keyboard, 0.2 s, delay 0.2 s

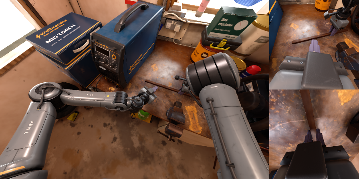R 367 647 310, 0 100 0, -37 0 -93, 18. L 136 527 274, 64 42 64, 68 8 -73, 0. Base. Camera 681, 0 89 46, 100 0 0

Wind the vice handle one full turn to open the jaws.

R> a1 f6 z33
